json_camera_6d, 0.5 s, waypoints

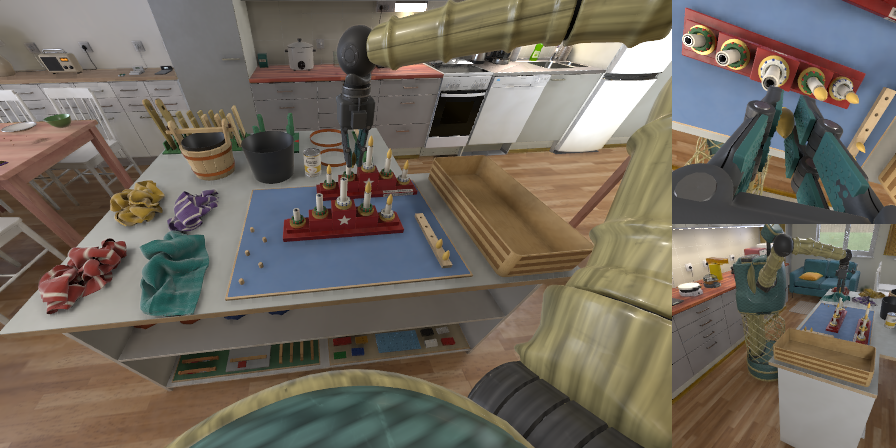R 46 -181 647, 0 73 68, 99 -10 10, 14. Base. Head -20 43. Camera 592, 0 -73 -68
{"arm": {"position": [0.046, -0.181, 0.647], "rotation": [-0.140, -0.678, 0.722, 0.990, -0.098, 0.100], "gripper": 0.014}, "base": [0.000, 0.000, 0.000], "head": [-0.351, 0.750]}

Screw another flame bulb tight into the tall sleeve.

{"arm": {"position": [0.017, -0.175, 0.660], "rotation": [-0.452, -0.610, 0.651, 0.892, -0.308, 0.331], "gripper": 0.010}, "base": [0.000, 0.000, 0.000], "head": [-0.350, 0.750]}
